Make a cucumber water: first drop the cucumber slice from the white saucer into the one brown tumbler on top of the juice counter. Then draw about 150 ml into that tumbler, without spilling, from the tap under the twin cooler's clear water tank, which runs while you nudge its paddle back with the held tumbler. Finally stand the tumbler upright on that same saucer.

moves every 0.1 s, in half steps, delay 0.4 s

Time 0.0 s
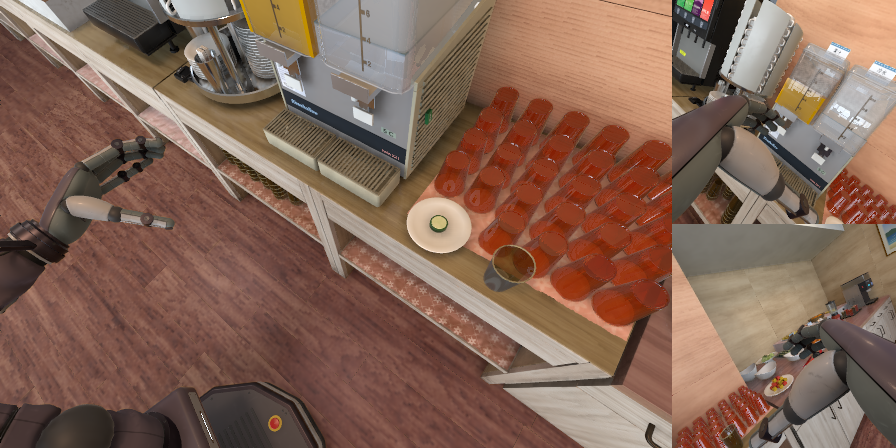C562 R503587181543529586587463468114t515476637i521609641m504609641r487610636l472611618e371599118 L424593319588533533528521406114t515524637i521391641m504391641r487390636l472389618e301602243

hold
R501496499 L501496499
R501486499e500486500 L501486499e500486500
R501470499e500470500 L501470499e500470500
R501454499e500454500 L503454500e500454500
R500440500e500446503 L501440501e501446501
R501434501e501442504 L501432501e501444501
R501436501e501442504 L500434500e501444501
R503440500e500442503 L501438499e500444500
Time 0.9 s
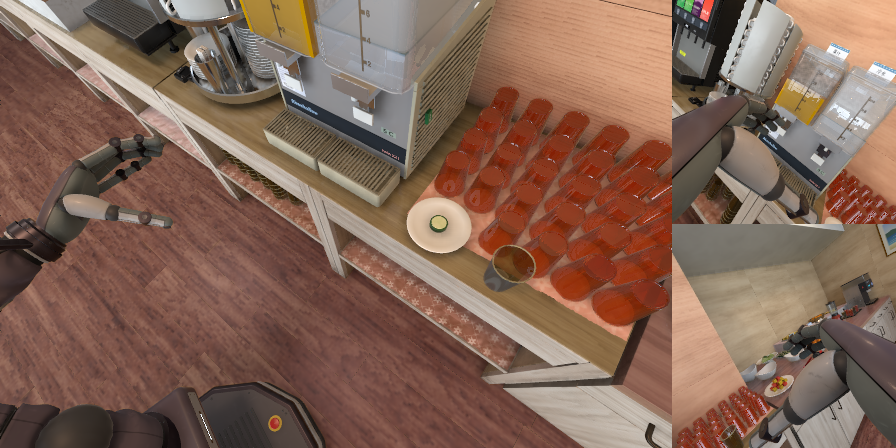C562 R503584181543529586587463468114t515476637i521609641m504609641r487610636l472611618e371595118 L424590319588533533528521406114t515524637i521391641m504391641r487390636l472389618e301598243

R501442499e500444500 L501442499e500444500
R501444499e500444500 L501444499e500444500
R500444500e499444499 L500444500e500444500
R500446500e499444499 L500446500e500444500
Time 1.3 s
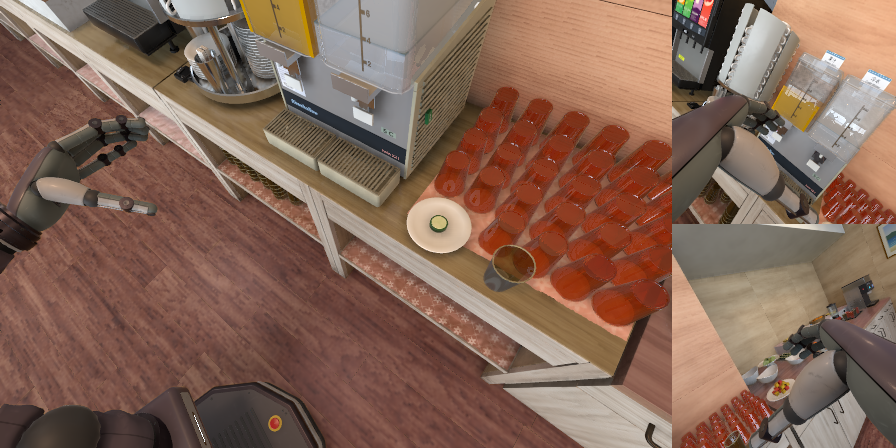C562 R503574181543528586587463468114t515476637i521609641m504609641r487610636l472611618e371586118 L424580319588533533528521406114t515524637i521391641m504391641r487390636l472389618e301590243

R500446500e499444499 L501446501e500444500
R501446499e500444500 L503444500e500444500
R503444500e500444500 L503444500e500444500
R503448500e500444497 L501446499e500444500
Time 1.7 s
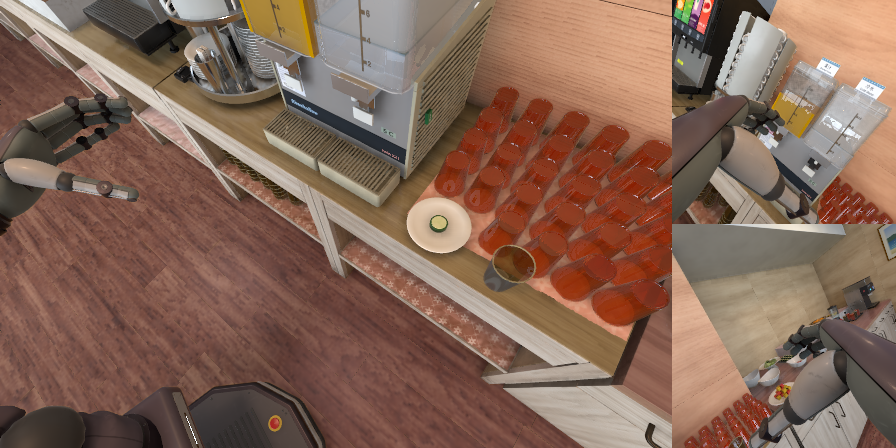C562 R503565181543529586587463468114t515476637i521609641m504609641r487610636l472611618e371577118 L424571319588533533528521406114t515524637i521391641m504391641r487390636l472389618e301581243

R501458501e500446494 L501456499e497446497
R500472500e500462494 Le497460497
R501486499
hold
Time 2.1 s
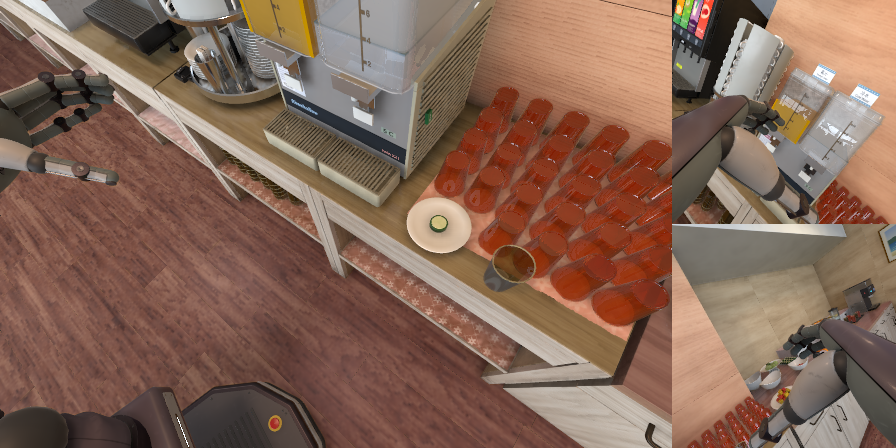C562 R503556181543529586587463468114t515476637i521609641m504609641r487610636l472611618e371568118 L424562319588533533528521406114t515524637i521391641m504391641r487390636l472389618e301572243

hold
hold
hold
Li499500500m500512500r500504500
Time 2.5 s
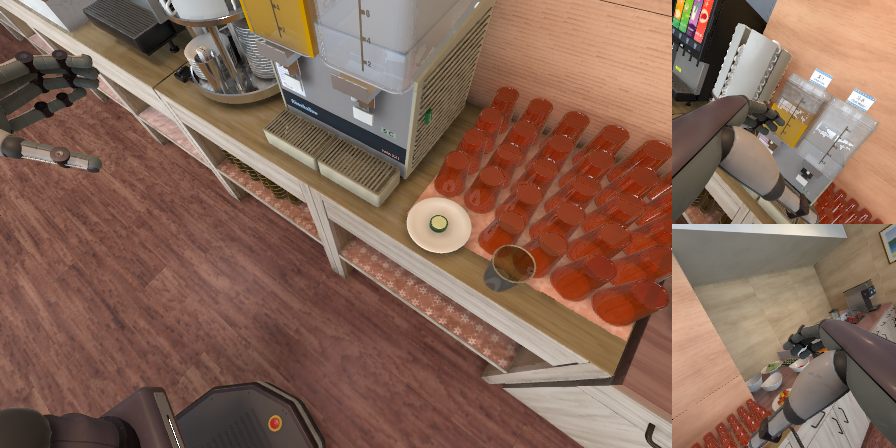C562 R503552181543529586587463468114t515476637i521609641m504609641r487610636l472611618e371563118 L424558319588533533528521406114t515524637i521391641m504391641r487390636l472389618e301567243

Li497500500m500543490r500528498l499516506
Li495500500m501564465r502567474l500554503
Li495500500m502556450r503570446l504577474
Lm502530453r503544440l506558445
Lr502512461l505523448
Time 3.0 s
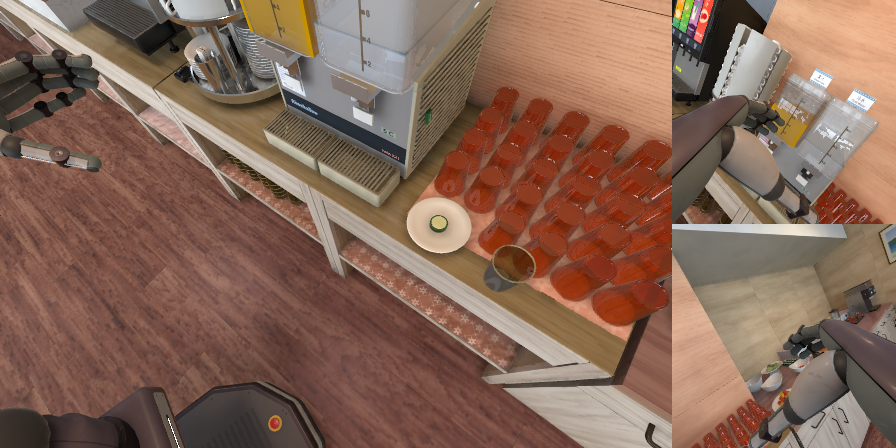C562 R503552181543529586587463468114t515476637i521609641m504609641r487610636l472611618e371563118 L424558319588533533528521406110t515524637i520391641m504408639r487399636l472392620e301567242

Lm501502489l502500472
Lr500500496l501500492
L507498502t500493502i500508500l501500494
L528498506500502506500t500489502i500512500r500500499
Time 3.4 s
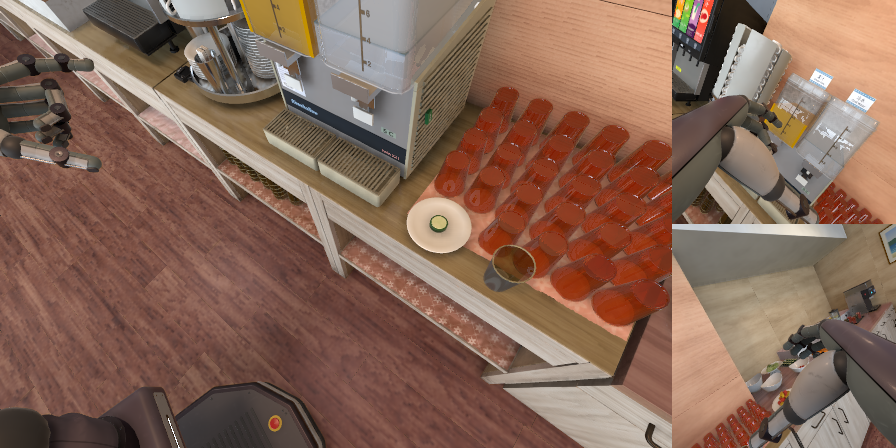C562 R503552181543529586587463468114t515476637i521609641m504609641r487610636l472611618e371563118 L424558319588533533528521406082t515525637i515391641m506465584r491468574l477470574e301567243

L555500514500504511500t500486502i500512500
L587504521498506518500t500488501i500512500
L611512526497506523500i500512500
L625520529497508523500i500512496
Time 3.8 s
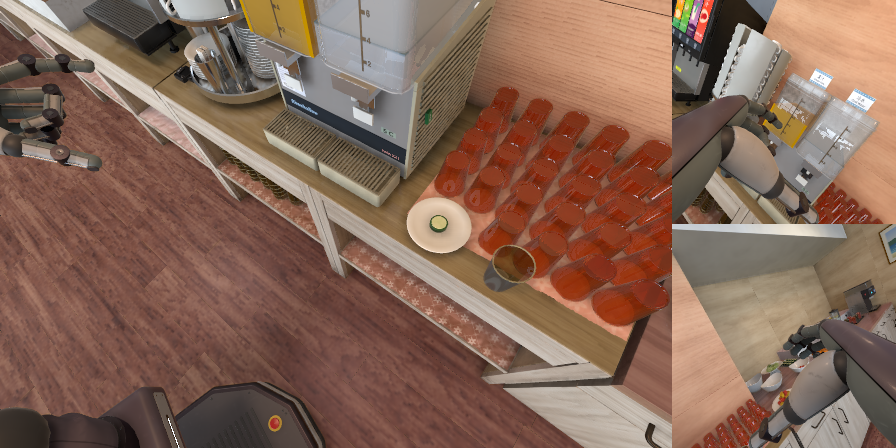C562 R503552181543528586587463468114t515476637i521609641m504609641r487610636l472611618e371563118 L425558319588534533527521406073t515520639i515398641m507465580r491468570l478469563e302566243

L631528532497508523500i500512490
L631536532497508523500t500496498i500506493
L628544532497508523500t500493496i500504492
L627552531497508520500t500490491i500503494
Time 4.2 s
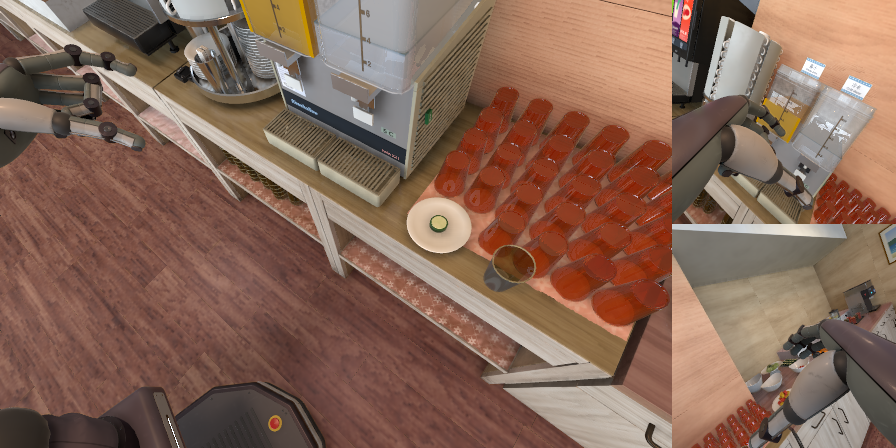C562 R503552181543528586587463468114t515476637i521609641m504609641r487610636l472611618e371563118 L440560323585544530522522405051t515506642i515414640m507465580r491468570l478468562e315558249

L621558531495508518500t500490487
L618564531495508518500t499496494
L614570529495508515500t499497496i500501500
L611576529495508515500t500498501i500504499m500500498r500500499
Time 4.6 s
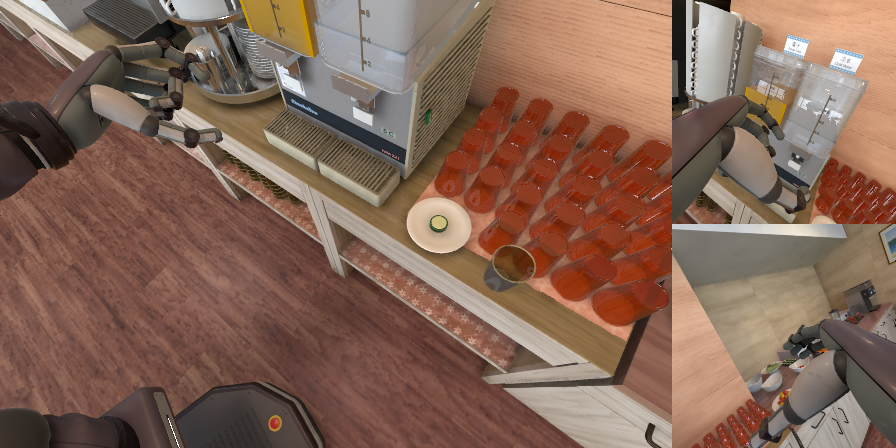C562 R503552181543528586587463468114t515476637i521609641m504609641r487610636l472611618e371563118 L460567328580555525515522404040t516499636i515423628m507465580r491468570l478468562e335550255

L607580527494508514500t500498496i500501500m500500499r500499500
L603586526494508514500t500498500i500502499
L599592524494508514500t500500497i500498500m500500501r500500501
L594596523494508511500
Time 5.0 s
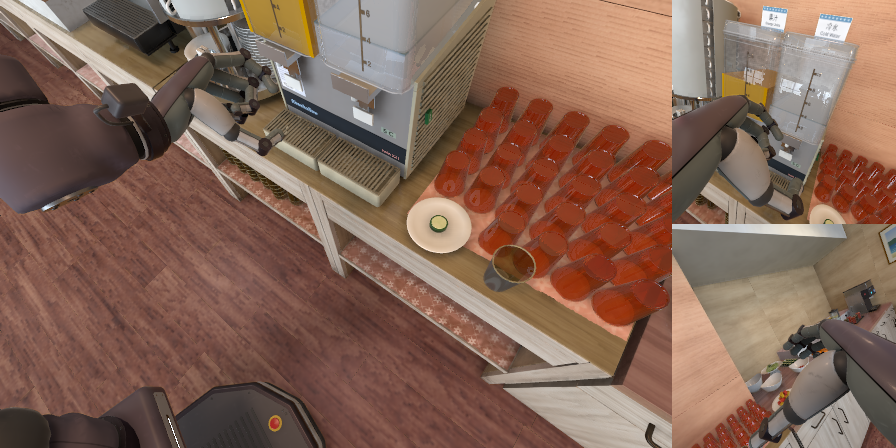C562 R504552181543529586587463468114t515476637i521609641m504609641r487610636l472611618e371563118 L478578332575563519508520402033t515493629i515425626m507465580r491468570l478468562e355548259

L592600523494508511500
L587604521493508510500
L582608519493508510500
L577610517493508510500
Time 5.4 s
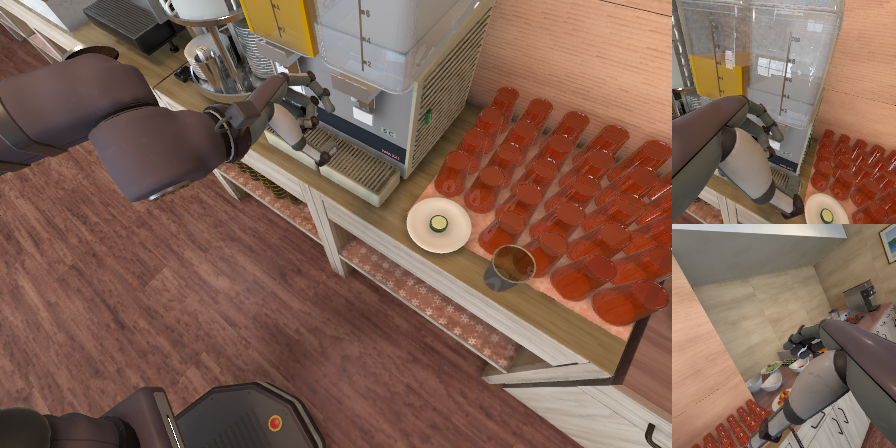C562 R504552181543529586587463468114t515476637i521609641m504609641r487610636l472611618e371563118 L494593336571569514502517402032t515492626i515425626m507465580r491468570l478468562e374550263

L573612516493508510500e586556534
L569616514493508510500
L565618513491506508500
L561620511493506507500
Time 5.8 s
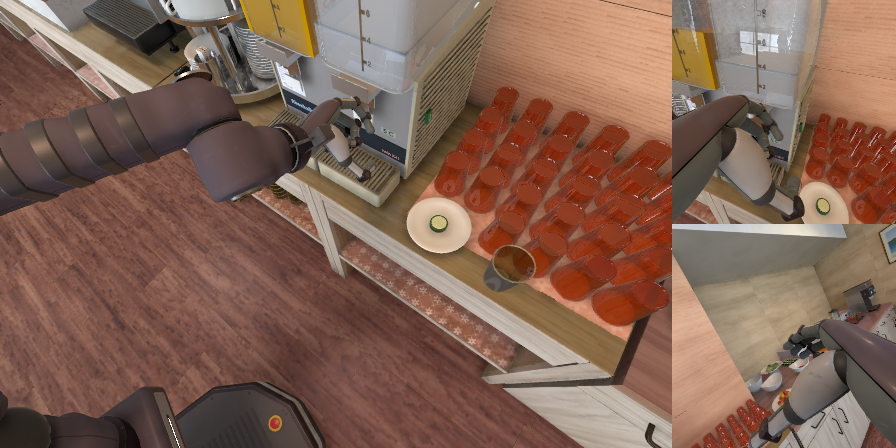C562 R504552181543529586587463468114t515476637i521609641m504609641r487610636l472611618e371563118 L508610340567574508497513401032t515492625i515425626m507465580r491468570l478468562e388558270

L558622508491506505500
L552626505493506507500
L548626504491506505500
L542622501491506505500
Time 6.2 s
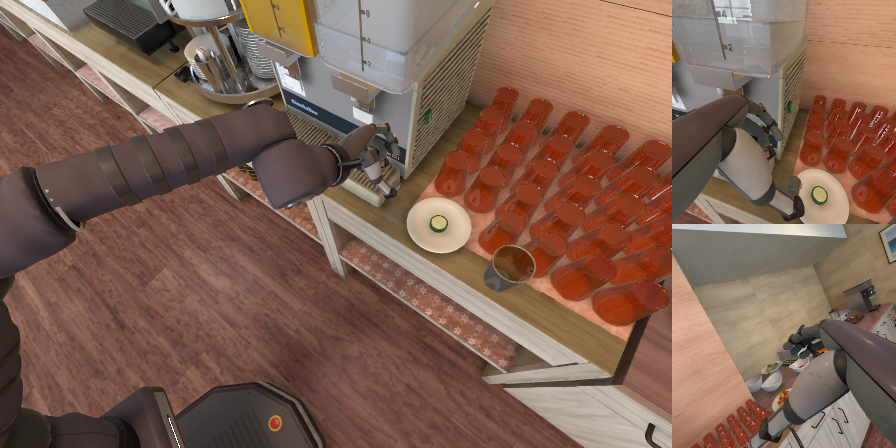C562 R504552181543529586587463468114t515476637i521609641m504609641r487610636l472611618e371563118 L518629342563578502492508401032t515492625i515425626m507465580r491468570l478468562e401568276

L537612501493504504500
L527594499494504503500
L520572498496502501500
L510544499
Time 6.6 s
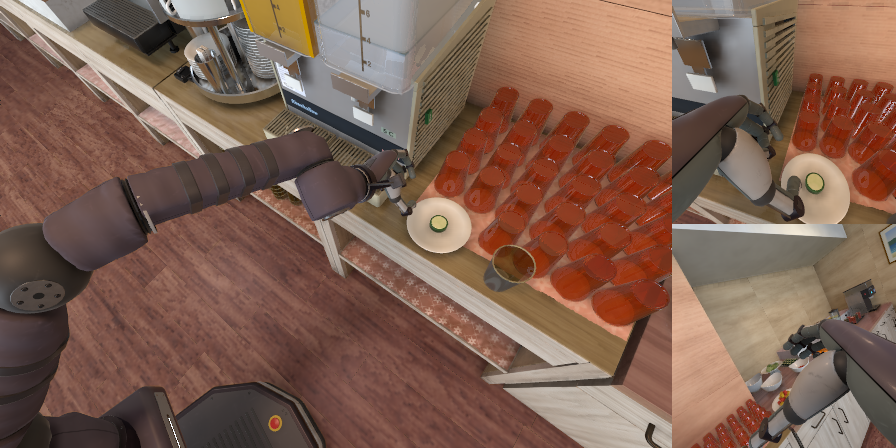C562 R504552181543529586587463468114t515476637i521609641m504609641r487610636l472611618e371563118 L527649342560580496488503401032t515492625i515425626m507465580r491468570l478468562e410580282

L506522497499502501500
hold
hold
hold
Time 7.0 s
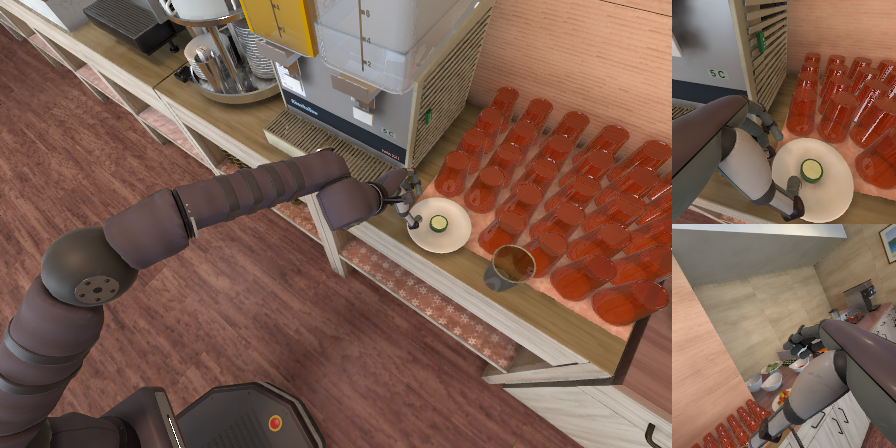C562 R504552181543529586587463468114t515476637i521609641m504609641r487610636l472611618e371564118 L530662342559581492487500401032t515492625i515425626m507465580r491468570l478468562e415589285

L497498500
L501502499
L511512497
L527530496
L548550495
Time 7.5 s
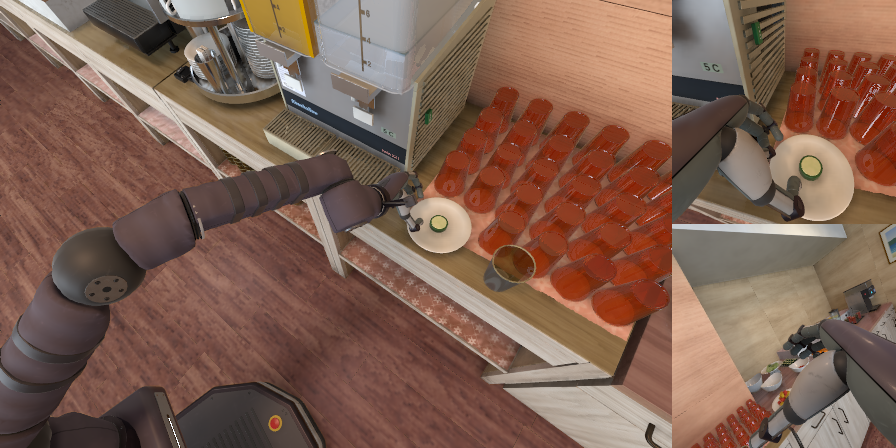C562 R504552181543529586587463468114t515476637i521609641m504609641r487610636l472611618e371564118 L531664342558581492486500401032t515492625i515425626m507465580r491468570l478468562e415590285

L559564495
L558568494
L548562495
L531552495
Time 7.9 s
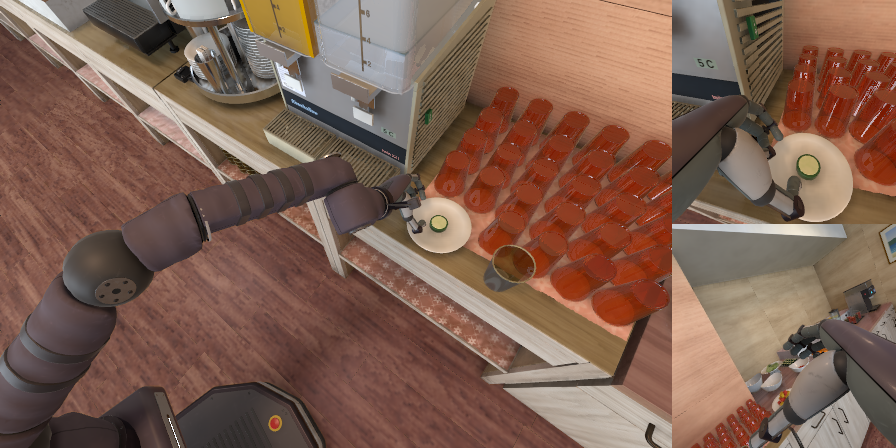C562 R504552181543529586587463468114t515476637i521609641m504609641r487610636l472611618e371563118 L534667342558581492486500401032t515492625i515425626m507465580r491468570l478468562e418595285

L517546497
L507542499
L501536499
L500522500
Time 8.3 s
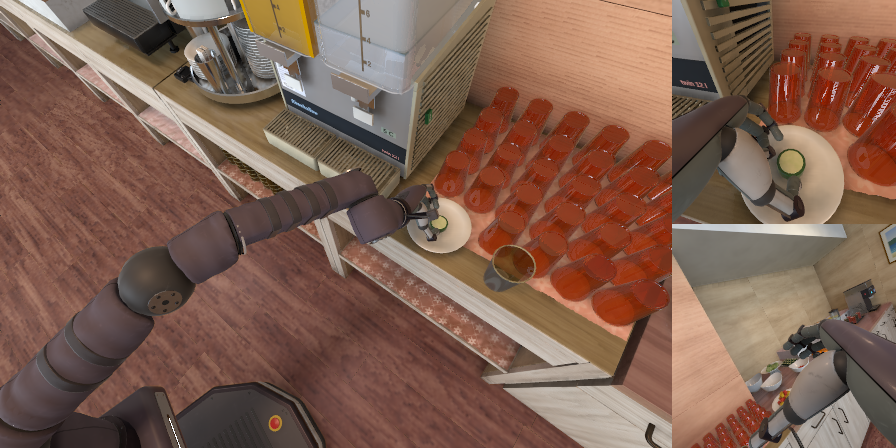C562 R504552181543529586587463468114t515476637i521609641m504609641r487610636l472611618e371564118 L543678341558581492486500401032t515492625i515425626m507465580r491468570l478468562e425609285

Lt501500500
Lt499500500i500499501l500500501
Lt499500500
L497512497
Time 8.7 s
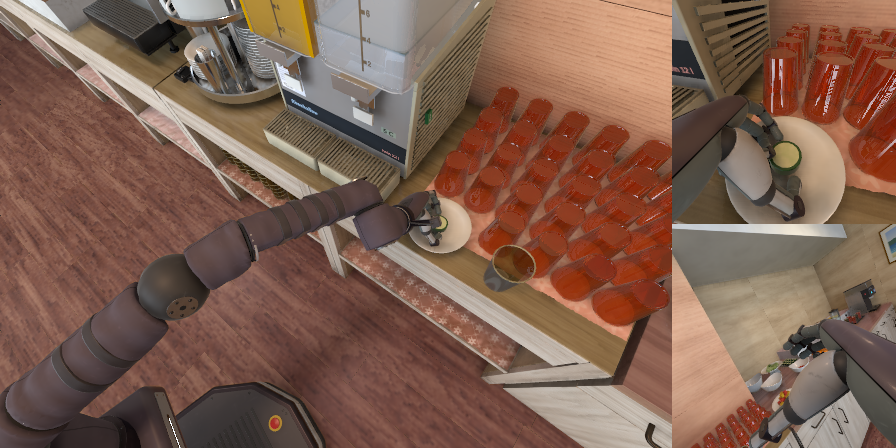C562 R504552181543529586587463468114t515476637i521609641m504609641r487610636l472611618e371564118 L544683341558581492486500401032t516492625i515425626m507465580r491468570l478468562e427613285

Lt499500501
hold
Lt499494497i500505497
L497510497
L499506499
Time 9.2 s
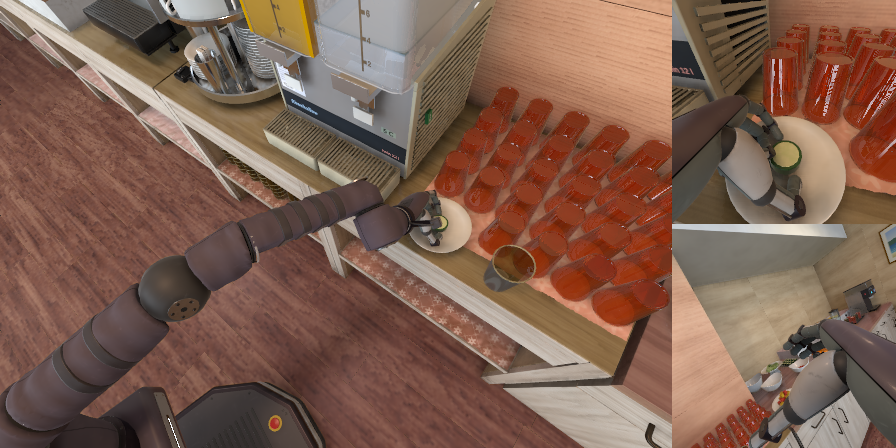C562 R504552181543529586587463468114t515476637i521609641m504609641r487610636l472611618e371563118 L544683341558581493486501401032t516492625i515424626m507465580r491468570l478469563e427614285

L499504499t499495499i499504499
Lt500497499i500502499r500500499l500500499
Lt500496499i500503499m500500496r500500496l500499497
Ll500500497
Lm500500496r500500496l500500497
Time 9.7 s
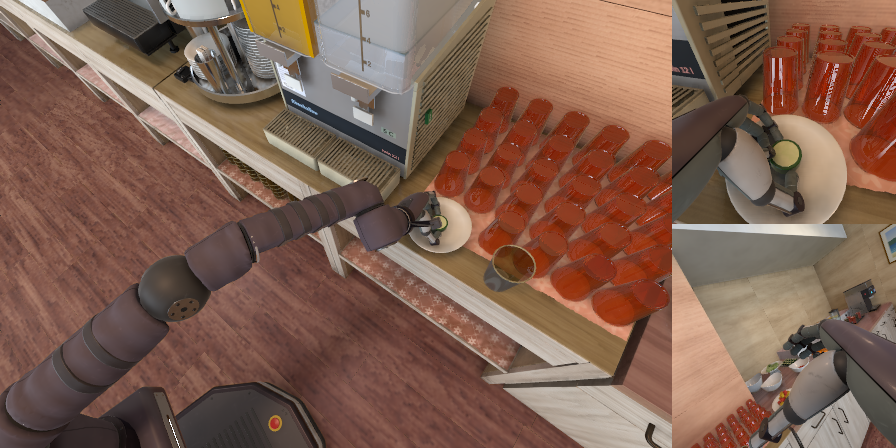C562 R504552181543529586587463468114t515476637i521609641m504609641r487610636l472611618e371563118 L544683341557582492486501401024t515486622i515429623m507465580r491468570l478469563e427614285

Lm500500496r500499496l500499497
Lt500498500i501502500m500500496l500499497
Lm500500496r500499497
Li500502500m500499497r500499498l500499498
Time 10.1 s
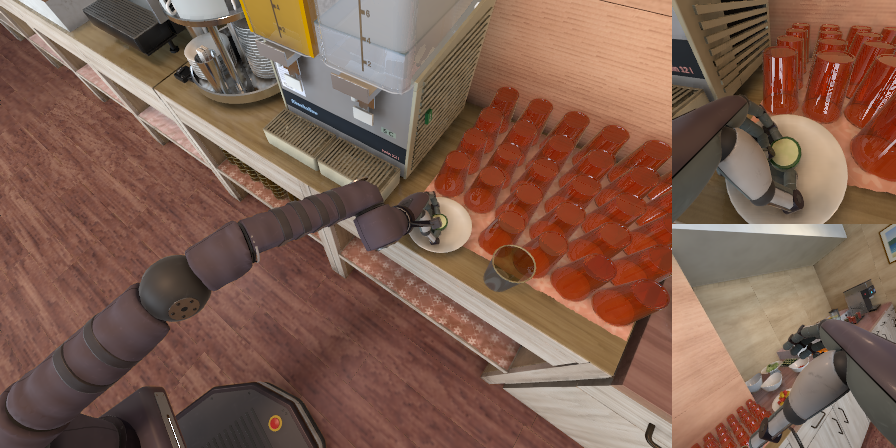C562 R504552181543529586587463468114t515476637i521609641m504609641r487610636l472611618e371563118 L544683341557581492486500401020t515483621i515432622m507465576r491468567l478468560e427614285

hold
L499498499t500498500r500499499
L499486499i500502500
L500472497
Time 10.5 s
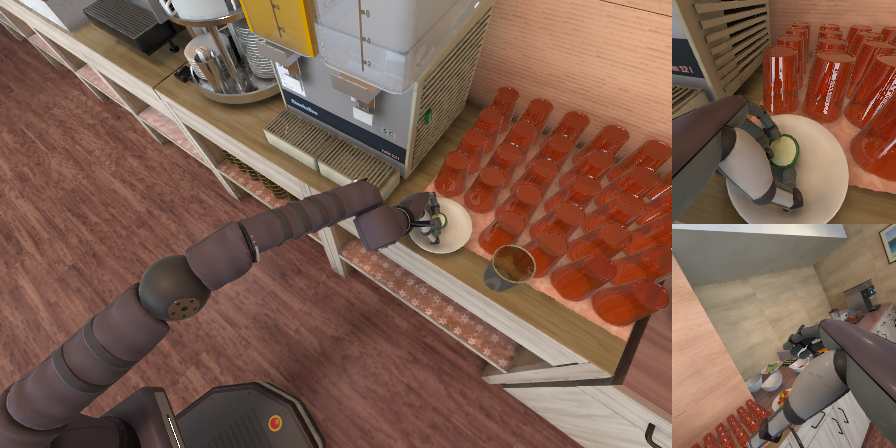C562 R504552181543529586587463468114t515476637i521609641m504609641r487610636l472611618e371564118 L544683341558581492486500401018t515482621i516433622m507464571r491467563l478468557e427614285

L500458494499498496500
L503444492499498490500m500501501r500500501l500500501
L506430483497498483500m500501502r500501502l500500502
L512414478498498477500m500501503r500501503
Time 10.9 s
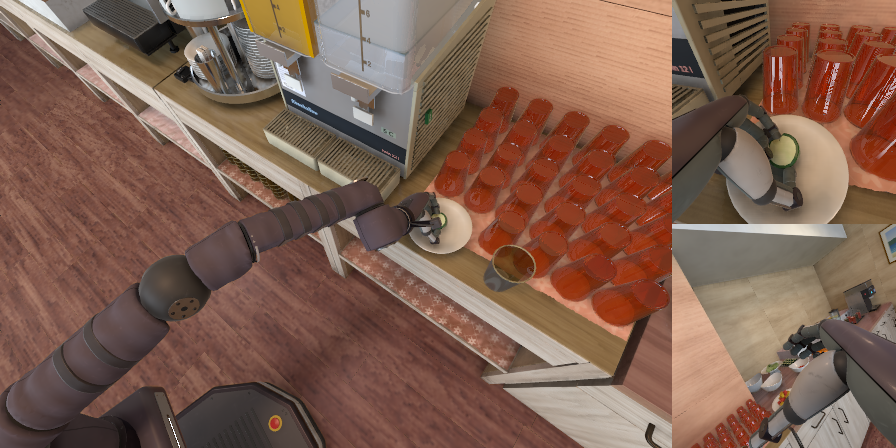C562 R504552181543529586587463468114t515476637i521609641m504609641r487610636l472611618e371564118 L544683341558581492486500401017t515481621i515434622m507464570r491466561l478467555e427613285

L519402468496496473500m500500504r500501503l500501502
L525400459496496470500m500500504r500501503l500501502
L538410444496496473500i500500501l500501502
L548426432498498477500m500500502r500500502l500500502
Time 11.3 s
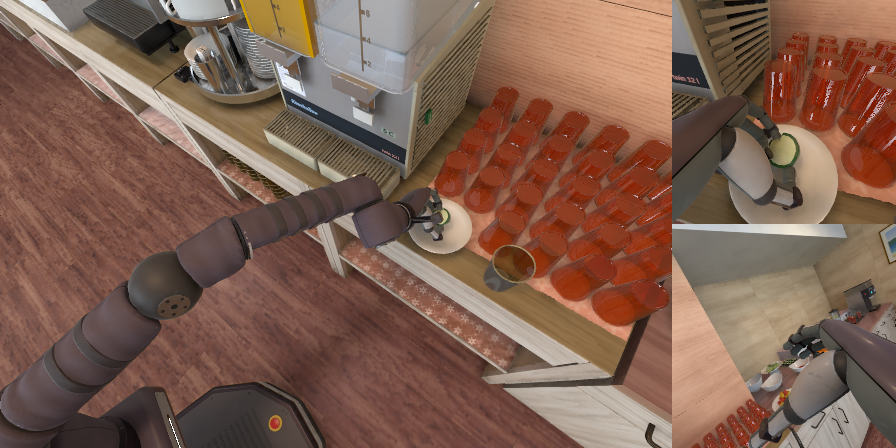C562 R504552181543529586587463468114t515476637i521609641m504609641r487610636l472611618e371564118 L545674340562578492487500401016t515481621i515434622m507465571r491466563l478467557e425606284

L560450418499498484500m500500502r500500502l500500502
L568472409499498490500i500501499
L573490405
L573498405m500500501
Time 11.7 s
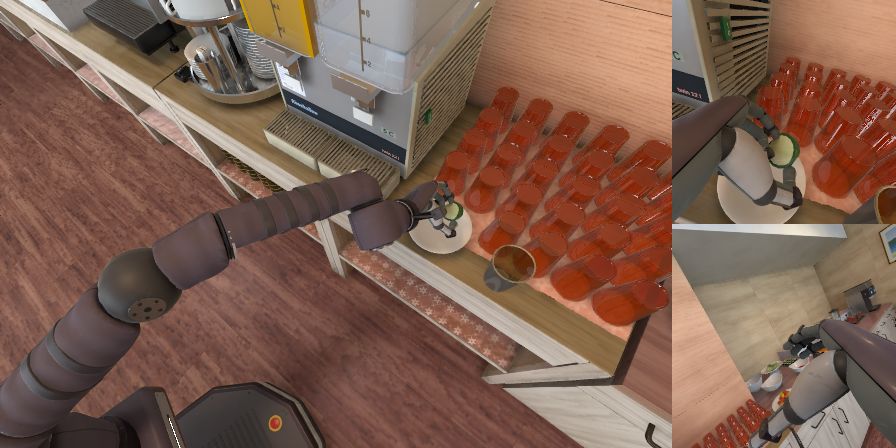C562 R504552181543529586587463468114t515476637i521609641m504609641r487610636l472611618e371564118 L550659333574567492489500401016t515481621i515434623m507465576r491467566l478468559e425597279

L567502411r500500501
L560502421
L546502439
L532502455m500500501l500501501
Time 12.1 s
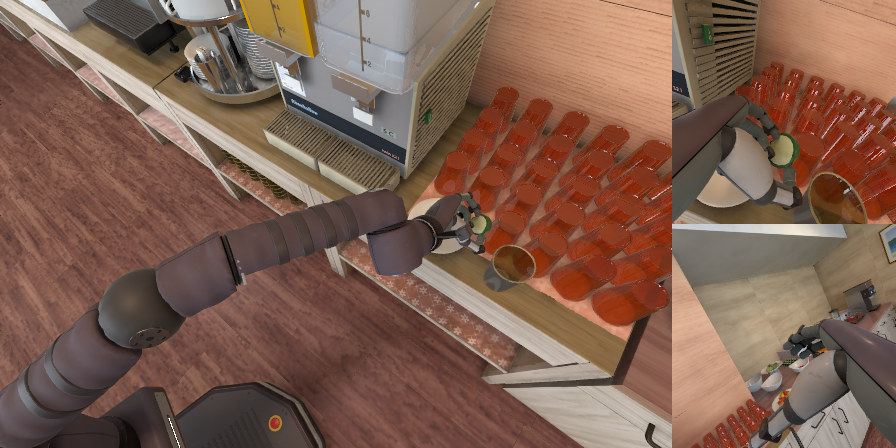C562 R504552181543529586587463468114t515476637i521609641m504609641r487610636l472611618e371563118 L561654319577563492490500400016t515481621i515434623m507465577r491467568l478468561e432600270

L517500475
hold
hold
hold
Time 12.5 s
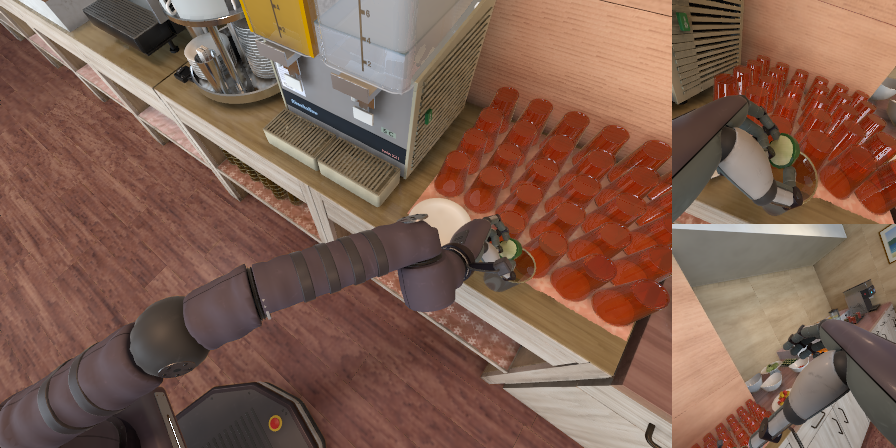C562 R504552181543529586587463468114t515476637i521609641m504609641r487610636l472611618e371564118 L571655308577563492490500400016t515481621i515434623m507465578r491467569l478468561e438607264

hold
L497498500
hold
Lt500500501
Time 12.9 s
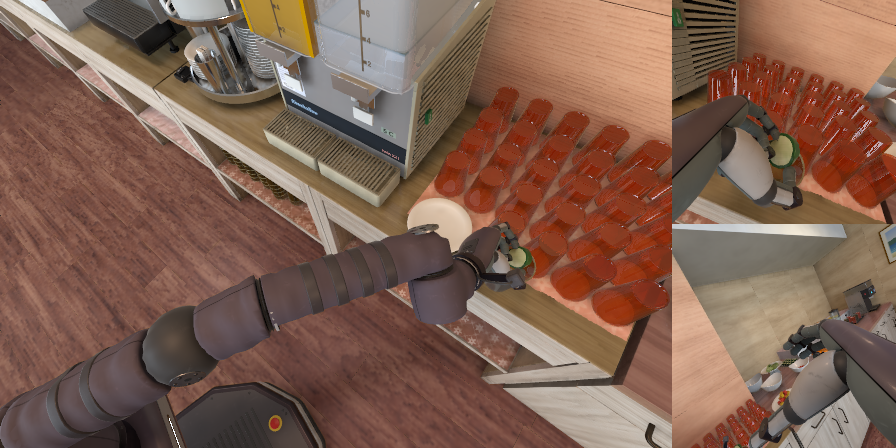C562 R504552181543529586587463468114t515476637i521609641m504609641r487610636l472611618e371564118 L573655305577563492490500400016t515481621i515434623m507465578r491467569l478469562e439608263

Lt500500501i500501500
Lt500502500i500498500
Lt500503499i500496500
Lt502507500i500493500
Lt499512506i500489507m500500501r500500501
Ll500500501
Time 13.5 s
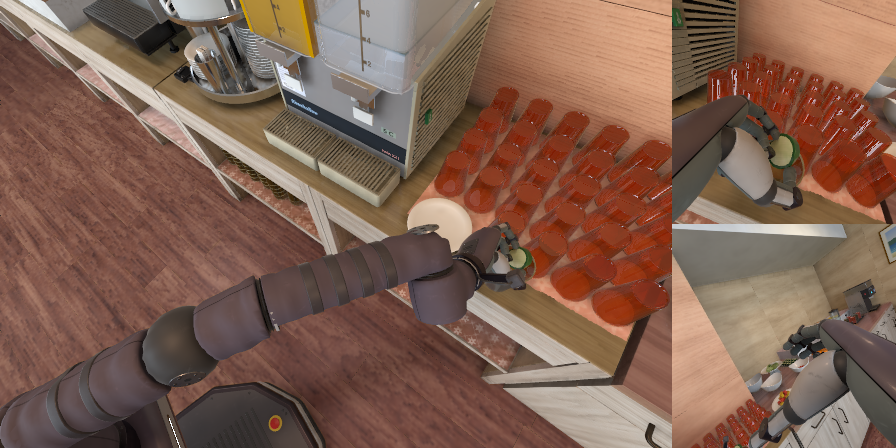C562 R504552181543529586587463468114t515476637i521609641m504609641r487610636l472611618e371564118 L573655305577563492490500400017t515482622i515434623m507465578r491467569l478469562e439608263

Lt499505504i500496504
Li500501500r500501501
hold
hold
